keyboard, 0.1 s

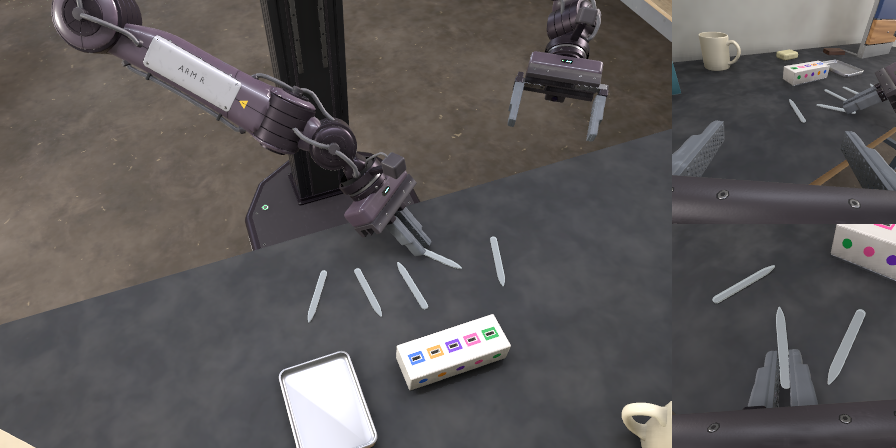R 88 689 476, 61 69 -39, -55 0 -84, 9. L 306 601 635, -32 24 -91, -94 -1 33, 110. Camera 705, -5 80 60, 100 6 0

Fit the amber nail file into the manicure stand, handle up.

R> r9 i1 e1 x9
